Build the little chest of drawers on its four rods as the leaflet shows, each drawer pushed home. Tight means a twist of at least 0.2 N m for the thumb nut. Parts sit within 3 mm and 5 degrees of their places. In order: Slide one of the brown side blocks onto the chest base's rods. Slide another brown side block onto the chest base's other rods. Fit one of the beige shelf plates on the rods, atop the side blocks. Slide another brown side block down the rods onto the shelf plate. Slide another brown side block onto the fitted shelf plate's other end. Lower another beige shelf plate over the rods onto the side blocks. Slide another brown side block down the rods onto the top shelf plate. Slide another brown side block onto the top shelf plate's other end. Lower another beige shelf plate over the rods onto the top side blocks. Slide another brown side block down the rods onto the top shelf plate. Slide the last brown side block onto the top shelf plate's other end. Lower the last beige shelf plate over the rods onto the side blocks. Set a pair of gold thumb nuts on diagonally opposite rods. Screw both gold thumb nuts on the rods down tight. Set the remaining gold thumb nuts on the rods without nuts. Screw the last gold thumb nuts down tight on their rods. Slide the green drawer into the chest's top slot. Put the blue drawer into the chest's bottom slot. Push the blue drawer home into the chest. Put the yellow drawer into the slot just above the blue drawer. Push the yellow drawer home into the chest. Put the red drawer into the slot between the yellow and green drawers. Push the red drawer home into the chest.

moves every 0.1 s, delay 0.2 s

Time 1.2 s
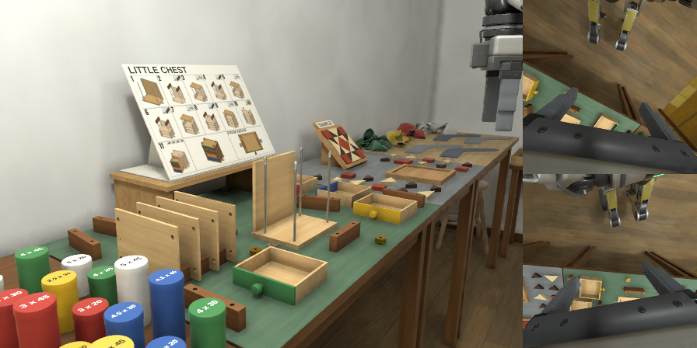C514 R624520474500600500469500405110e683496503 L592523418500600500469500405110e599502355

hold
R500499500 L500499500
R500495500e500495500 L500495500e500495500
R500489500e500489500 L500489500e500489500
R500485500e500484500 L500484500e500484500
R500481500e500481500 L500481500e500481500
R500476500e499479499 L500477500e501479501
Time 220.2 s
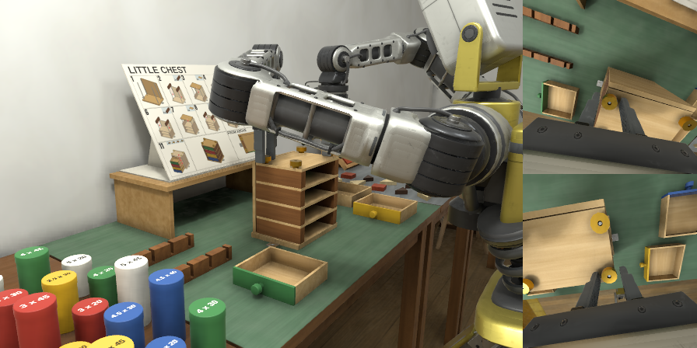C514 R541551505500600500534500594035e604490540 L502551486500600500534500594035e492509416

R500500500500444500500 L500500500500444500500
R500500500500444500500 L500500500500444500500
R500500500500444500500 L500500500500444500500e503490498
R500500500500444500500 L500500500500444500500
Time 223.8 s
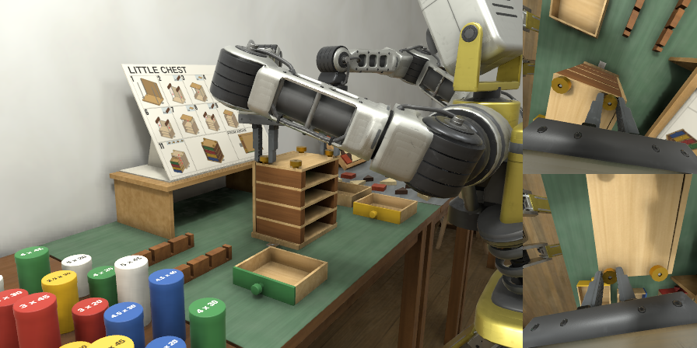C514 R541551504500600500423500564023e602497543 L502551486500600500423500564023e493506415

R501500501500556500500e505486494 L501500501500557500500
R502500501500556500500 L501500501500556500500
R502500500500556500500 L501500500500556500500
R502500500500556500500 L501500500500557501500e499505501
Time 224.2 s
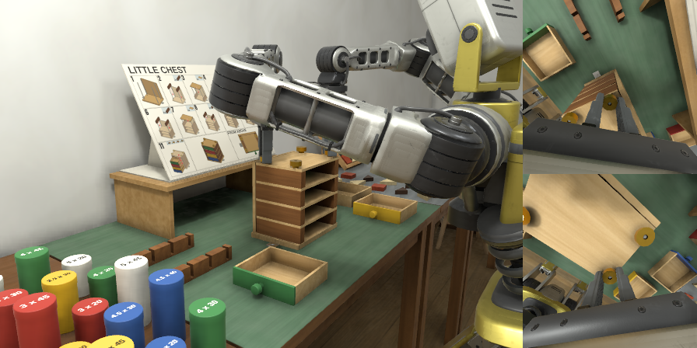C514 R541551505500600500498500600023e604491540 L502551486500600500498500600023e492509416

R502500500500557500500e504485490 L501500500500557501500
R501500500500557500500 L501500500500557500500
R501500500500553500500 L501500500499554500500
R501500500500535500500 L501500500500535500500
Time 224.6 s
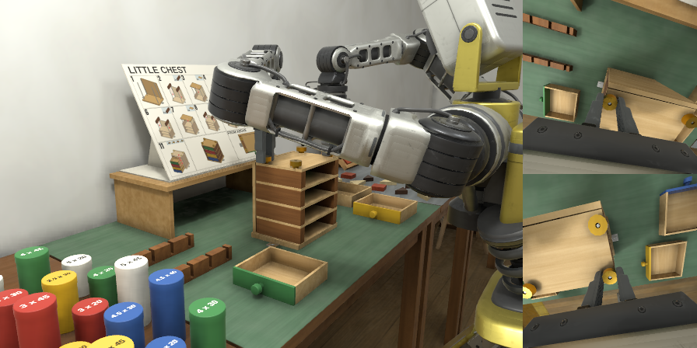C514 R541551505500600500573500568023e605486537 L502551486499600501573500568023e491511416

R501500500500510500510 L501500500500510500510
R501500500500481500500 L500500501500481500500e501495499
R500500500500460500500 L500500501500459500500
R500500500500451499500e497511508 L500500500501450500500
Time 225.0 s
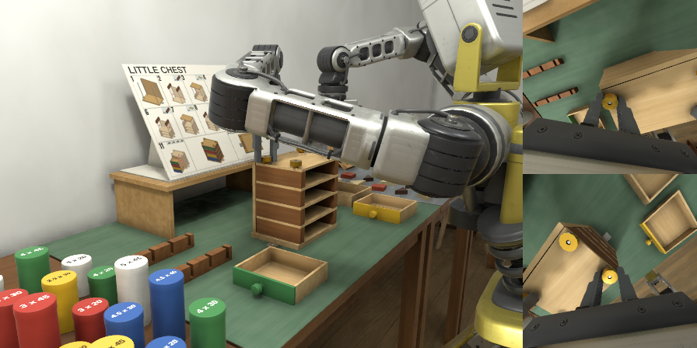C514 R541551505499600500592500540035e605485536 L503551486500600500592500539035e491512417

R499500500500449500500 L500501499501449500500
R500500500500448500500 L499500499500449500500e501494498
R500501500500448500500 L499500500500449500500
R500500500500449500500e498510506 L500499501500448500500
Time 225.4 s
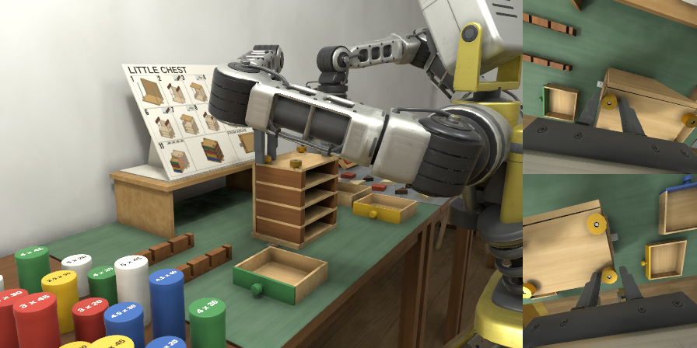C514 R541551504500600500541500591035e604490540 L503551486499600501541500591035e492509416

R500500500500453500500 L501500500500452499500
R500500500500470500500 L500500500500471500500
R500501500500490500465 L499500500500490500465
R500500500 L500500500
